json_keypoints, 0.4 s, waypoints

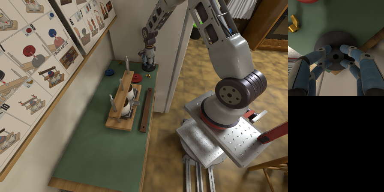R 294 -583 40, 0 0 -100, 8 -100 0, 18, tips 19 -17 146, 18 17 147, -18 17 147, -18 -17 147. Base. Camera 742 97 688, -31 -53 -79, -86 51 0
{"arm": {"points": [294.0, -583.0, 160.3, 292.2, -564.5, 40.2, 295.1, -602.3, 40.3], "thumb": [18.7, -17.2, 146.4], "index": [18.4, 16.7, 146.7], "middle": [-18.4, 17.1, 146.5], "ring": [-18.4, -17.5, 146.8]}, "base": [0.0, 0.0, 0.000]}

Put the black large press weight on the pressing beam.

{"arm": {"points": [294.4, -582.5, 160.8, 293.2, -573.0, 40.8, 294.7, -592.9, 40.8], "thumb": [18.4, 6.2, 137.1], "index": [18.4, -11.1, 132.7], "middle": [-18.4, -13.6, 132.1], "ring": [-18.4, 10.6, 132.7]}}
